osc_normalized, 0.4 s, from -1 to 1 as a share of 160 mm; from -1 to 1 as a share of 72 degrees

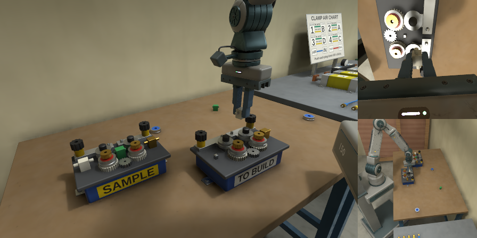R 388 -112 147, 0 0 -100, 86 -51 0, 18. Base. Camera 345 397 359, 36 -83 -42, -92 -38 -5

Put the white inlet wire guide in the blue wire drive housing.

[0.188, 0.501, -0.059, -0.001, 0.003, -0.068, 1.00, 0.000, 0.000, 0.000]
